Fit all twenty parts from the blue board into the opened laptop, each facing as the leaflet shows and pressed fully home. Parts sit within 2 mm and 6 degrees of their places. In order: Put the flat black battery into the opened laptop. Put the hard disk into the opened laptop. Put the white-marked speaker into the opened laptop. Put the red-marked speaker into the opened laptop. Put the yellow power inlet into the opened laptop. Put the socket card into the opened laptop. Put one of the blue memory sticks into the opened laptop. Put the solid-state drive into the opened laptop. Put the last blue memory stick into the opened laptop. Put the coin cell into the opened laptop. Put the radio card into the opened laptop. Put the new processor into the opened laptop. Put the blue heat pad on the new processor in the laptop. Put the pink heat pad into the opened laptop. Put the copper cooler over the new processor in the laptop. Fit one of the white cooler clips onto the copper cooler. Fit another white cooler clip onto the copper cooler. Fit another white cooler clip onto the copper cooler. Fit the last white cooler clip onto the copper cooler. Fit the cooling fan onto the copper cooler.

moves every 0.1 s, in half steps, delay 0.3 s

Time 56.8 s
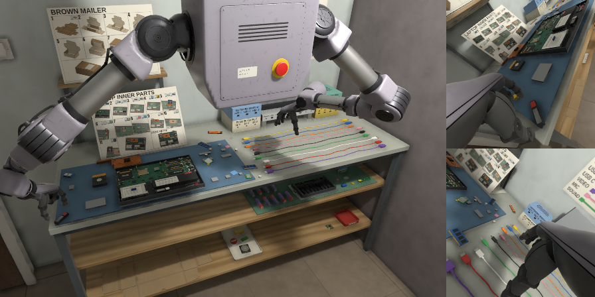C531 R574660563500600500440500580096t515488623i526605624m505606625r484606622l460602603e633595477 L353691459501600501481501402042t515493624i524415625m505457574r489460566l473463560e401590408

L516526498
L509522499
L504518500
L500512500500498500500
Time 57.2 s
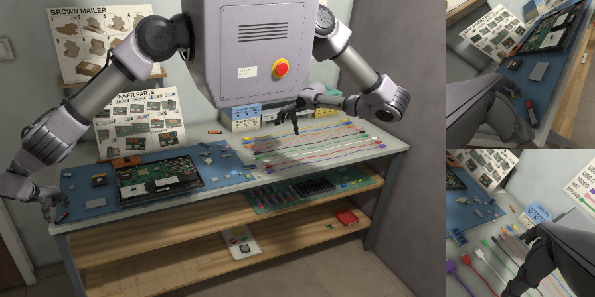C531 R574660563500600500440500580096t515488623i526605624m505606625r484606622l460602603e633595477 L356695458501600501481501402042t515493624i524415625m505457574r489460566l473463560e403593409

L500508500
hold
hold
Lt500499500i500502500
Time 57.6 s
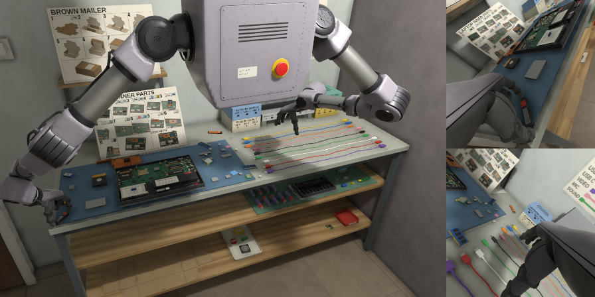C531 R574660563500600500440500580096t515488623i526605624m505606625r484606622l460602603e633595477 L357698458501600501482501402042t515493624i524415625m505457574r489460566l473463560e404596411

Lt500496500i499505500
hold
Lt500496500i499505500
Lt500497500i499505500
Lt500497500
Lt501498500i500502500
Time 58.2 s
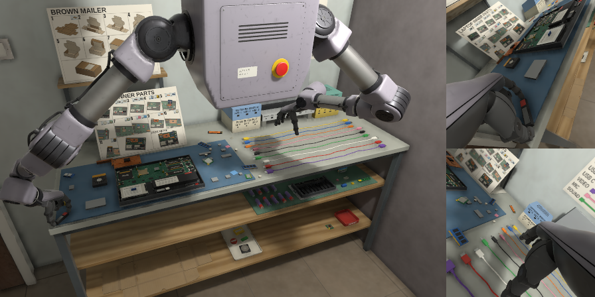C531 R574660563500600500440500580096t515488623i526605624m505606625r484606622l460602603e633595477 L357698458501600501482501402037t515490624i524420625m505457574r489460566l473463560e404596411

Lt501494500i500506499m500500498r500500498l500500498
Lm500500497r500500497
Lt500492500i499508499m500500497l500500497
Lm500500497r500500497
Lm500500497r500500497l500500498
Lm500500497l500500498
Lm500500497r500500497l500500498
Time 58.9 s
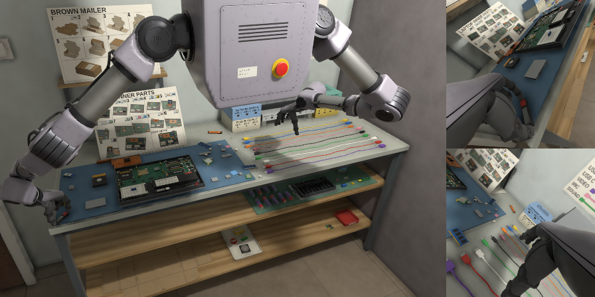C531 R574660563500600500440500580096t515488623i526605624m505606625r484606622l460602603e633595477 L357698458501600501482501402034t514488624i523422625m505457571r489460563l473463557e404596411

L500498500
L500490500m500500497r500499498l500499498
L500476500
L500466500
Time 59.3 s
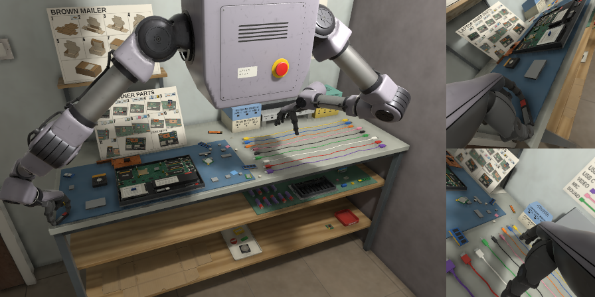C531 R574660563500600500440500580096t515488623i526605624m505606625r484606622l460602603e633595477 L357698458501600501482501402034t514488624i523422625m505457567r489460559l473463555e404595411

L498468499t502492499m500499499r500499499l500499499
L500474500
L501486503
hold
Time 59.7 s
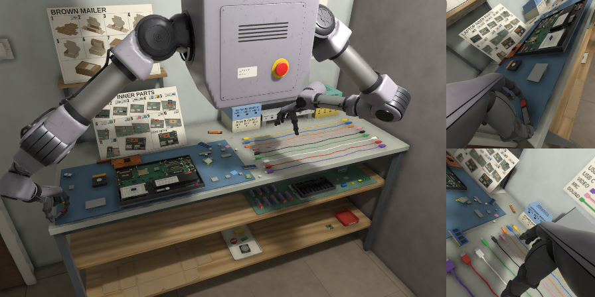C531 R574660563500600500440500580096t515488623i526605624m505606625r484606622l460602603e633595477 L356692458500600501482501402034t514488624i523422625m505457565r488459558l473462553e402590406

hold
L500500500
B500499499
B503497489
B509493471
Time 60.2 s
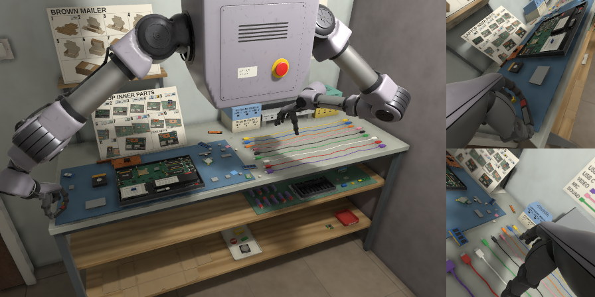C531 R574660563500600500440500580096t515488623i526605624m505606625r484606622l460602603e633595477 L357690458501600501482501402034t515488624i523422625m505456564r488458557l473461552e401588405

B513489455
B515487448
B514488453
B510492466
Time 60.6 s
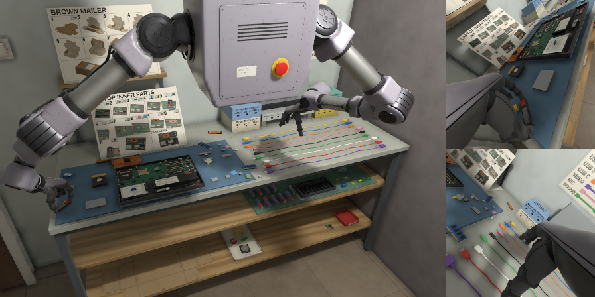C531 R583660562500600500447500585096t515488623i526605624m505606625r484606622l460602603e636595472 L359690475501600501475502403034t515488624i523422625m505456564r488458557l473461552e399588418

hold
hold
hold
hold
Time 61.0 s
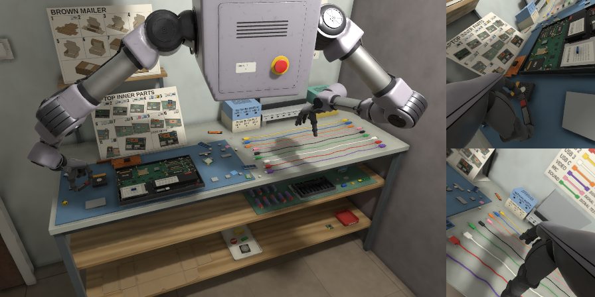C531 R596660561500600500456500590096t515488623i526605624m505606625r484606622l460602603e639595466 L364690497501600501465501406034t515488624i523422625m505456564r488458557l473461552e397588436

hold
hold
L500498500
L504494502
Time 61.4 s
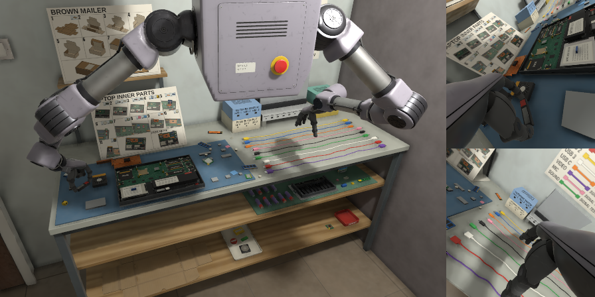C531 R595660561500600500455500589096t515488623i526605624m505606625r484606622l460602603e639595466 L363690495501600501465501406034t515488624i523422625m505456564r488458557l473461552e397588435

L511488500500502500500
L533484503500506500500
L560484506498512499500
L586492508498516499500
L602498511499520497500
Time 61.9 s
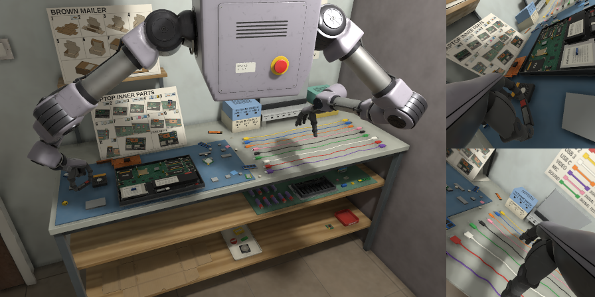C531 R595660561500600500455500589096t515488623i526605624m505606625r484606622l460602603e639595466 L365688495501600501464501407034t515488624i523422625m505456564r488458557l473461552e396584432

L608500511499520497500
L607500513501520498500
L607500513501520498500
L606500513498520499500
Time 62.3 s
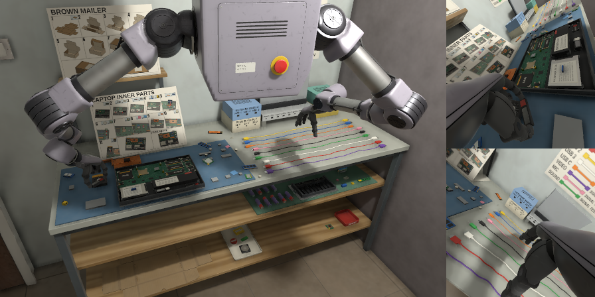C531 R595660561500600500455500589096t515488623i526605624m505606625r484606622l460602603e639595466 L384687497502600500453501412034t515488624i523422625m505456564r488458557l473461552e398583426

L606500513498520499500
L607500513499520497500
L606500513501520498500t500493500l500499500
L607500513500520500500
